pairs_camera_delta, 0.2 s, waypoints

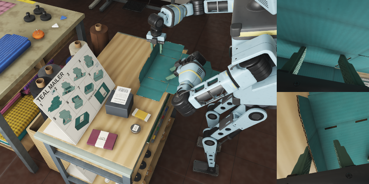R 117 -263 1579, 8 69 72, 93 21 -31, 45. L 190 -109 1494, -61 30 73, -39 69 -61, 70. Base. Camera 1895, 0 -66 -75

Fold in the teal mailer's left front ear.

R: position x=+10 y=-38 z=+48 rotation rx=+0.1 ry=-0.2 rz=+0.2 | L: position x=+0 y=+9 z=+10 rotation rx=-1.2 ry=+1.2 rz=-1.5 grip=+1 | base forward=+0 left=+0 turn_left=+0.0
